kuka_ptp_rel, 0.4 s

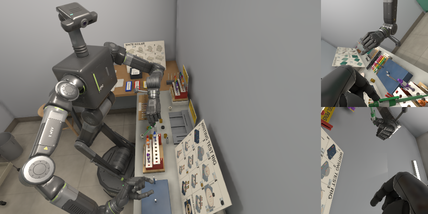R joints 39 72 -84 68 -136 -84 139, 459 -431 234, 97 21 16, -26 87 42, 9, tips 15 30 124, 16 64 125, 6 44 74, -10 41 66, -21 39 60. L joints 59 18 -66 109 60 -59 -7, 383 -120 259, 20 -22 -96, -7 97 -23, 2, tips 15 -34 124, 16 -57 125, 7 -45 63, -10 -42 56, -22 -42 51. Torso joints 384. Base. Camera 599 -689 928, -21 71 -67, 97 25 -4

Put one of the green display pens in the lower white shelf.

R: PTP_REL {A1 0.03, A2 0.05, A3 0.00, A4 0.19, A5 -0.02, A6 0.15, A7 -0.09}
R: GRIP(9.6)
L: PTP_REL {A1 0.34, A2 -7.58, A3 -7.41, A4 1.84, A5 -21.39, A6 -4.47, A7 4.94}
L: GRIP(0.0)
